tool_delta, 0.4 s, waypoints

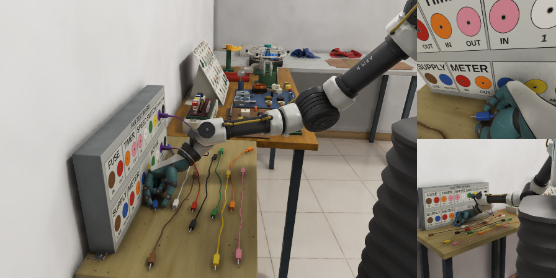R -134 523 740, -10 70 -70, -99 0 15, 12, tips 17 27 125, 15 65 125, 7 43 74, -10 40 66, -21 39 59. Base. Camera 532, 0 42 91, 100 0 0

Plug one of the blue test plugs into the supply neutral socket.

R497497498510500490502t496499500i499500501m500500500r500500500l501500499 B500500500
